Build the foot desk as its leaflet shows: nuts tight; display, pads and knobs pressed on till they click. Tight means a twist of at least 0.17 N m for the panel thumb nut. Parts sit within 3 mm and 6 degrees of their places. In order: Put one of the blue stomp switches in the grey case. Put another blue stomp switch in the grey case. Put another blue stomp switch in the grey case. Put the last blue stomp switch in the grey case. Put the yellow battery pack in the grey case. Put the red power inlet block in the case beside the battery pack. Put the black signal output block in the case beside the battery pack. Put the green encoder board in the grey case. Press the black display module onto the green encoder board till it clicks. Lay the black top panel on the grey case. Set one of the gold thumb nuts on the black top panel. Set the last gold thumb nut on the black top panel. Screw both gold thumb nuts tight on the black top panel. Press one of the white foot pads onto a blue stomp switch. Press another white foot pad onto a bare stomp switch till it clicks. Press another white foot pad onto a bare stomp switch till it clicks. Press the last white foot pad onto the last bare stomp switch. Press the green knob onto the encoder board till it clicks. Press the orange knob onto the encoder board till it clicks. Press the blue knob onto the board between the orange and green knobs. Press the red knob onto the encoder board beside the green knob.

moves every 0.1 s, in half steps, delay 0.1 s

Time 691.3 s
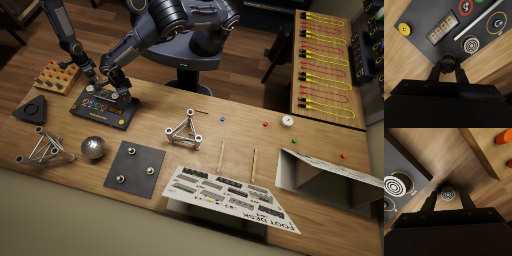C566 R370713417500600500441500581056e379577431 L424699377500600500455500589034e485590379

L502512501
R502498501 L502510501
L502508501
L502508501
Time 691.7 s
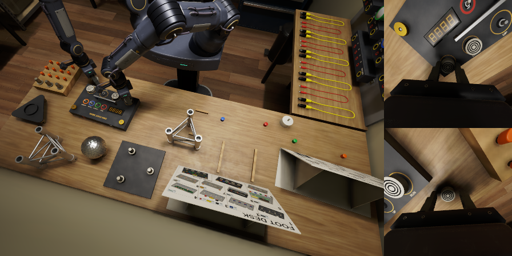C566 R370714417500600500441500581056e378578430 L424702377500600500455500589034e484592379

L502508501
hold
hold
R503498502500500500460 L503508502
R502498501500500500460 L503514502
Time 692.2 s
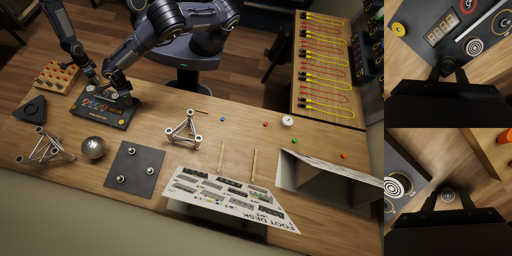C566 R370714417500600500441500581056e378578430 L424703377500600500455500589034e484593379

R502498501500500500460 L503516502
R502500501500500500460 L503518502
R502500501500500500462 L503518502
L503516502
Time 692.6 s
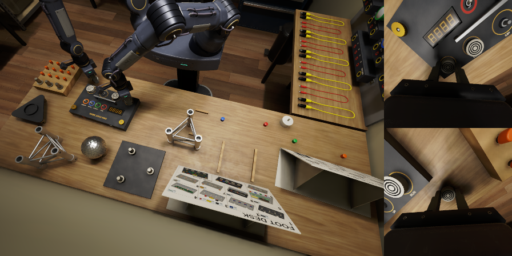C566 R370714417500600500441500581034e378578430 L424703377500600500455500589034e483593379

L503508502
L503498502
L503492502
L503488502
L502486501
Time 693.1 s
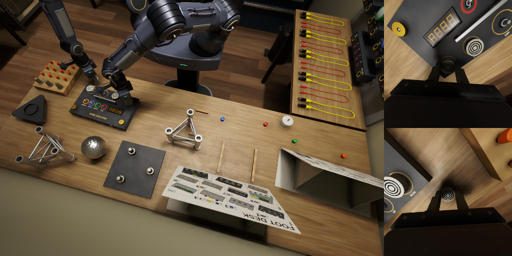C566 R370714417500600500441500581034e378578430 L424703377500600500455500589034e484593379

L502488501
hold
hold
L502502501
L502510501
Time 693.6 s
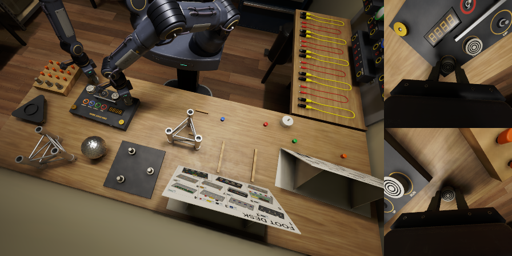C566 R370714417500600500441500581034e378578430 L424702377500600500455500589034e484592379

L503512502
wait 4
L502500501500500500510
hold
hold
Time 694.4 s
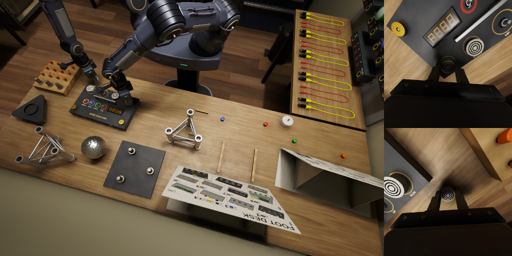C566 R370714417500600500441500581034e378578430 L424703377500600500455500589034e483593379

hold
hold
hold
R503486499 L503484502
R507462495 L503458502
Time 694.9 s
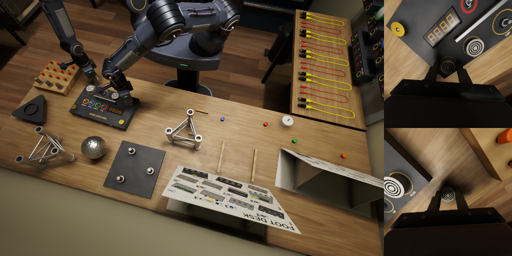C566 R370714417500600500441500581034e378578431 L424704377500600500455500589044e484592379

R519440479500498500500e529454521 L520440502
R536428456500496500500e544448511 L550436501
R551428434500494500500e552452497 L585454500
R561428420500492500500e553456491 L614478497500502500500e578448484
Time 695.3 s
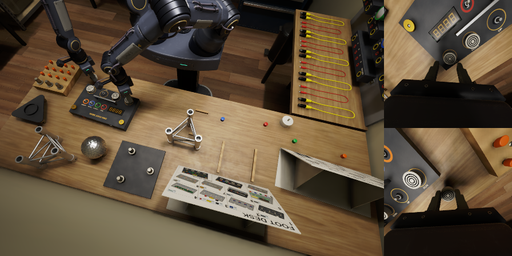C566 R374702411500600500440500580034e387567433 L431692377500600500455500589044e493581379

R561434420500490500500 L630498497
R556440424500492500500 L634504495501502498500
R548456435500494500500 L635504493
R538482453500494500500 L631506491
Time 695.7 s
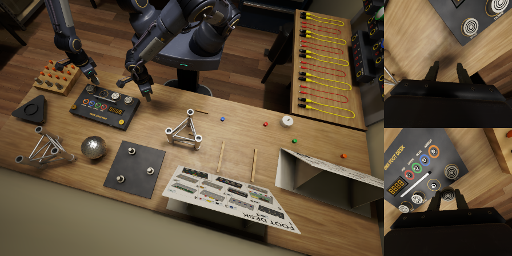C566 R386689394500600500435500576034e396561431 L457692376500600500456500590044e510572377

R527502469 L634506490500502500500
R513510485 L630504488
R505508496 L634504486
R502504501 L635506484499502497500e589486502
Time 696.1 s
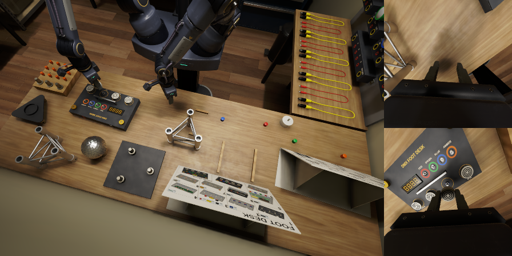C566 R390689388500600500434500575034e397562427 L484693373499600500457499590044e526566377

L632506482
L634506479
R502498501 L632504478500502500500
L630504477
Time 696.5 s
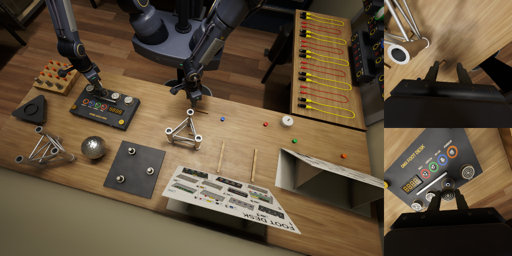C566 R390689388500600500434500575034e397563427 L508694369500600500458500591044e541565378

L631506475
L626506472500502500500
L627504470
L630504468499502497500
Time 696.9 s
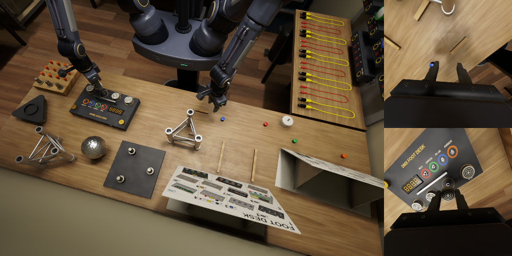C566 R390689388500600500434500575034e397563427 L537695363499600501459499591044e565566384

L630504468499502497500
L624506467
L626504463500502500500
L625504460
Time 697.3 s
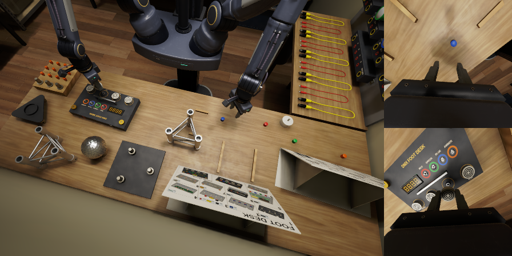C566 R390689388500600500434500575034e397563427 L564697355500600501460500592044e579569390

L625504460498504499500
L622506458
L625506458e554546510
L619504455500502500500
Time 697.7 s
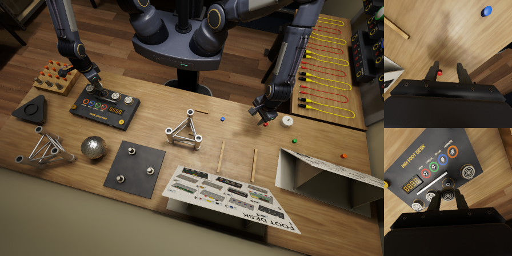C566 R390689388500600500434500575034e397563427 L590698346500600500462500593044e591577393

L620504453
L620504450498502499500
L614504452
L605504456
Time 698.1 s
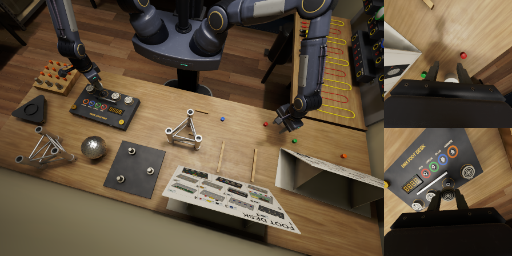C566 R390689388500600500434500575034e397563427 L612699337500600500463499593044e597586392

L588502462
L568502469498502499500
L548500476
L528500486
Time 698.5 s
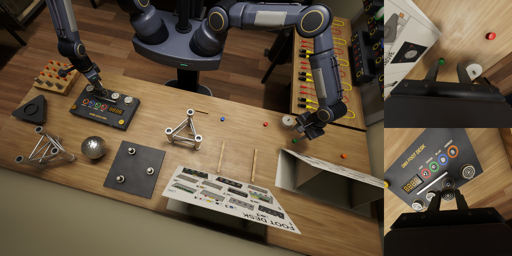C566 R390689388500600500434500575034e397563427 L632700328500600500464500593044e602601388

L513498493
hold
hold
L499496502
hold
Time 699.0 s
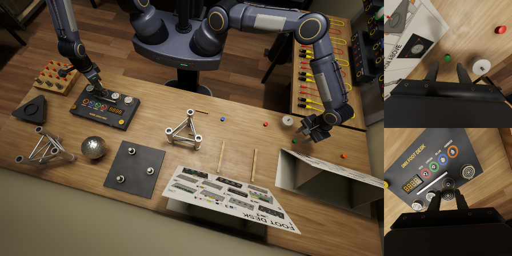C566 R390689388500600500434500575034e397563427 L635700326500600500464500593044e602603387

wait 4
R496500503 L496498503
hold
hold
R498500503
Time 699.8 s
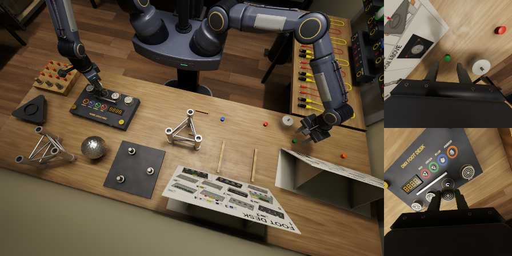C566 R390689388500600500434500575034e397563427 L634700326500600500464500593044e602603387

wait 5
R500516500 L497512501500500500495
R498532499497500501500 L497526501
R497538501 L497542501
R499534502 L500546500
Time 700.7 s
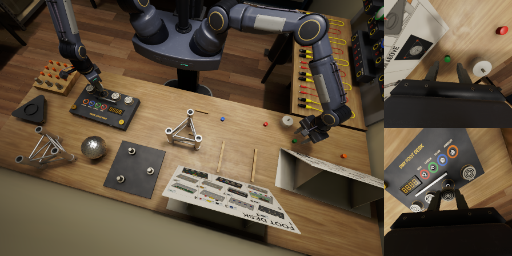C566 R390694388499600499434500575034e396566423 L634704326500600500464500593039e603606386

R498532503 L499546502
R499528502 L497532501501500498500
R499522502 L499518502
R499514502 L499510502
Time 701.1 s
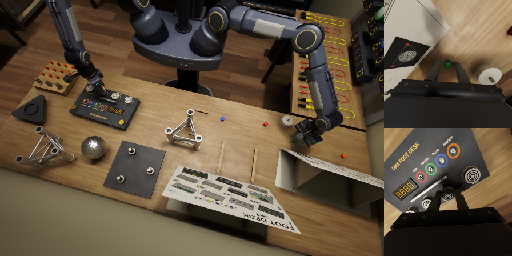C566 R390700388499600499434500575034e395570418 L634712326500600500464500593039e603612384

R499510502
R499508502
R499510502
R498508503
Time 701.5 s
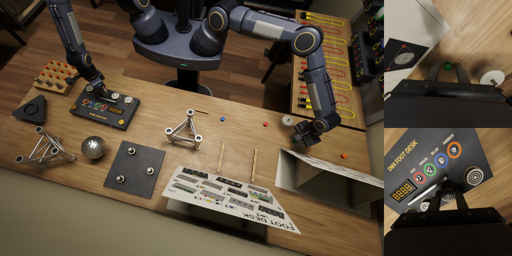C566 R390702388499600499434500575034e394571417 L634714326501600500464500593039e603612384

R498506503
hold
hold
R499510502 L497498501500500500461
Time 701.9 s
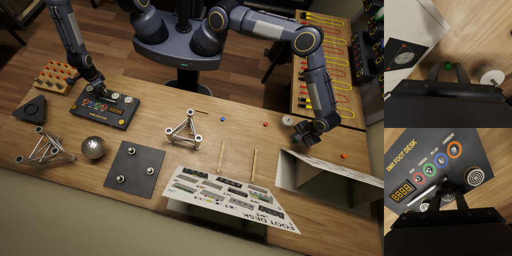C566 R390703388499600499434500575034e394571417 L634714326501600500464500593039e603612384

R499514502
R498518503
R499518502
hold
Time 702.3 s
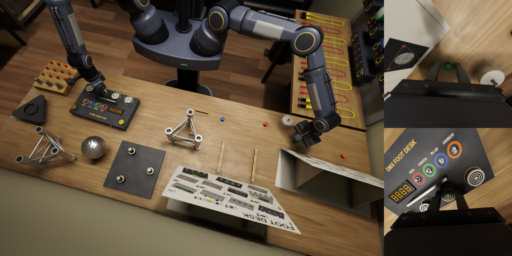C566 R390703388499600499434500575034e394572416 L634714326500600500464500593034e603612384

hold
R498508503
R498500503
R498494503
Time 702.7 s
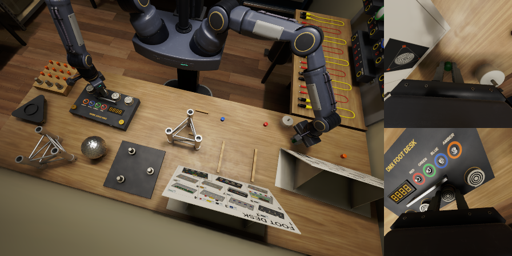C566 R390703388499600499434500575034e394572416 L634714326501600501464500593018e603612384

R500488504
R501486503
R499490502
R499494502
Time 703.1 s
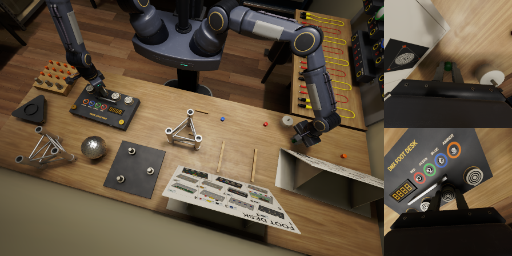C566 R390702388499600499434500575034e395570417 L634714326500600501464500593018e603612384

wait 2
R499504502
R499512502
hold
L499498502
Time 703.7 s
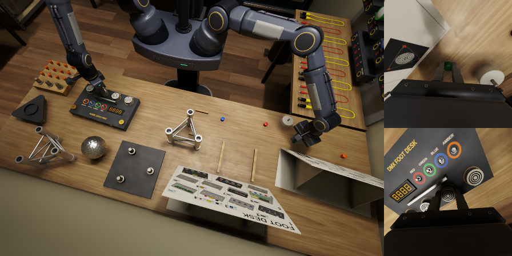C566 R390703388499600499434500575034e394571416 L634714326500600501464500593018e603612384

hold
hold
R499502502500500500510
hold
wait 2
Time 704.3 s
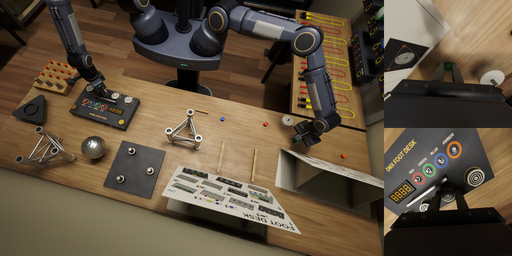C566 R390703388499600499434500575043e394572416 L634714326500600501464500593018e603612384

hold
hold
R501494503 L499494502
R501476503 L495474504
R498454503 L485452506
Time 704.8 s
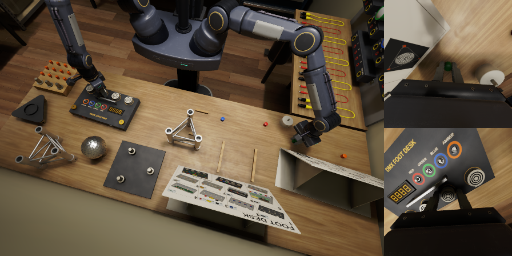C566 R390703388499600499434500575044e394571416 L634713326500600501464500593018e603612384

R493432508500498500500 L457440510
R487424520501496498500 L427444516
R471446548501490498500 L403452521e479420518
R455476576501486498500 L391456523
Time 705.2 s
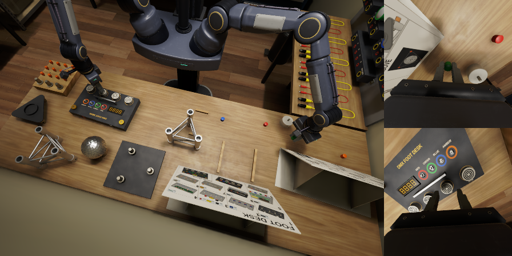C566 R388689391499600499432500574044e396562430 L624702328501600500464500593018e599595388

R449500586501484498500 L385460525499498502500
R453506579501486498500 L387462526
R461506565500488500500 L385464525
R473504549502490501500 L388464524502498501500
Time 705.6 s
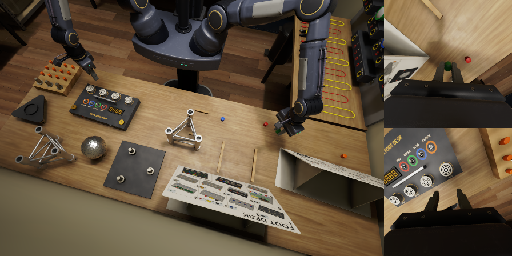C566 R380689405501600500425501567044e392560439 L604695332501600500463501593018e594583390

R482502531 L386464523
R489500519 L389464522
R495500509500498500500 L388464524500498500500
L389464527
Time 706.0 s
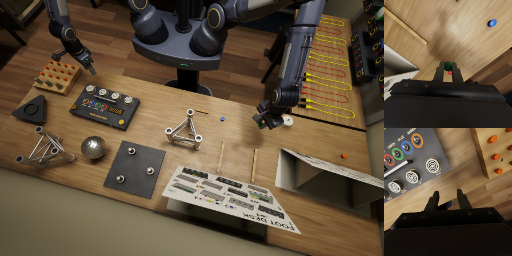C566 R375689413500600500422500563044e391560443 L577687338501600500462500593018e582570391

L390466525
L389466522
L386464523501498503500
L390464525e469482503
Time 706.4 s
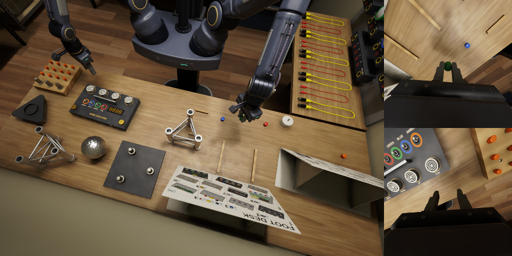C566 R375689413500600500422500563044e391560443 L554680343501600500461500592018e573563392

L398468523
R501498503 L412472522500500500500
L428476517
L444482514500498500500
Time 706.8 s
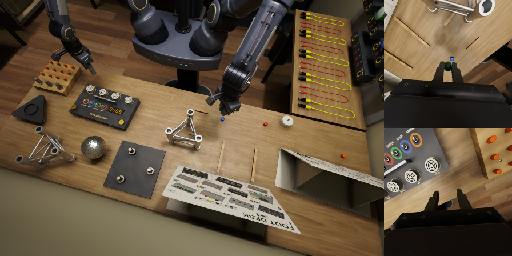C566 R375689413500600500422500563044e391560443 L534674347501600500460500592018e567560393

L464488507
L481494505
L492496502
hold
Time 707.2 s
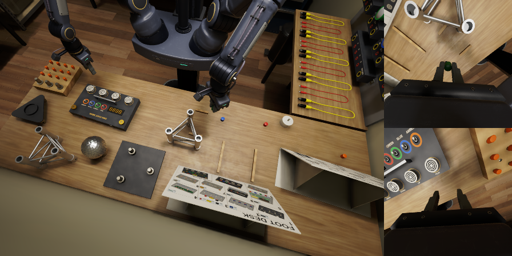C566 R375689413500600500422500563044e391560443 L527672349501600500459500591018e565560392

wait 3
L502500501
R502498501 L504500500
hold
L503500502
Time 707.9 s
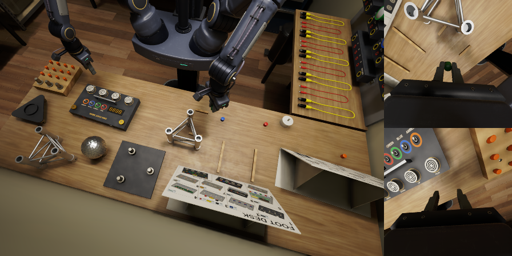C566 R375689413500600500422500563044e391560443 L527672348501600500460500591018e565560392

hold
hold
B500499500
B502491500
R502500501 B505477500
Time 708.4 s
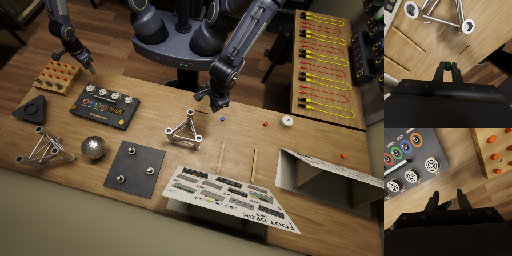C566 R375689413500600500422500563044e390560443 L527672349500600500460500591018e564560392

B509462501
B512451501
B513446501
B512448500
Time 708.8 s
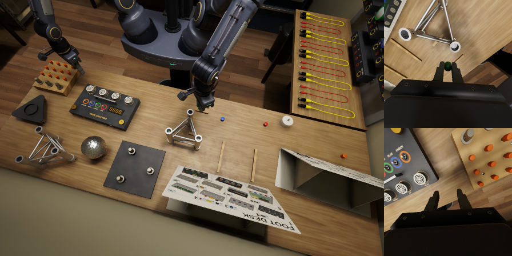C566 R355690413500600500422500562044e371561443 L507672349501600500459500591018e545560392

B510456500
B507469500
B503485500
hold
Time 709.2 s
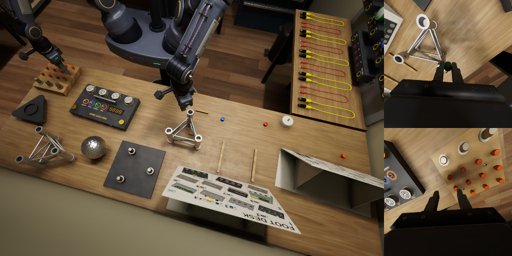C566 R341690413501600500422500562044e357560444 L493672350501600500459500591018e531560393

hold
hold
hold
hold
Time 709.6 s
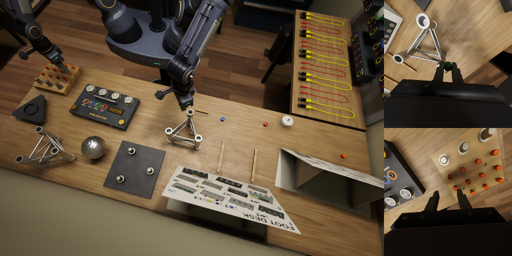C566 R342689413500600500422500562044e357560444 L494672350500600500459500591018e531560393

hold
hold
L475502507
L447506512
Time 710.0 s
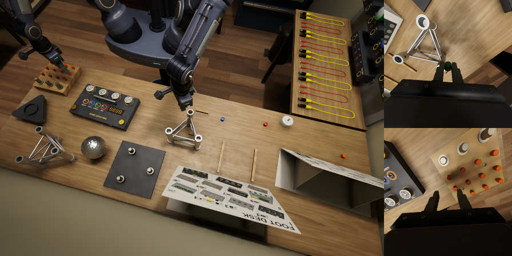C566 R342689414500600500422500562044e357560444 L492672350500600500459500591018e530560393

L420512517
L401514520500498500500
L385516525
L380516526
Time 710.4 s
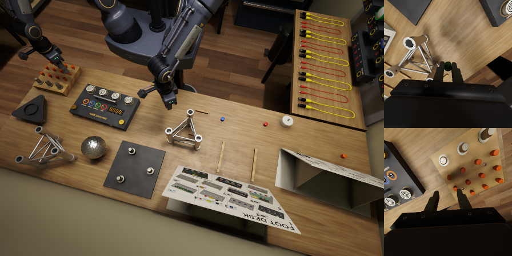C566 R342689413500600500422500562044e357560444 L476675353501600500459500591018e524562387

L378516525499498502500
L378516525
L381516525
L378518525e407534469
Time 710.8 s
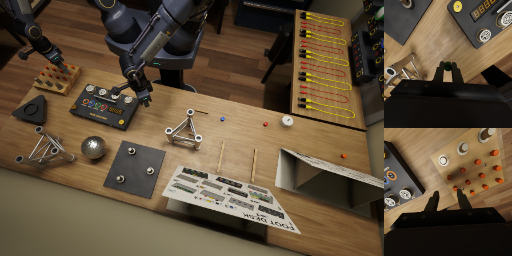C566 R342690413500600500422500562044e357560444 L447679359501600500458500591018e502567377

L376518525502498501500
L381516525
L378516525499498502500
L381516525
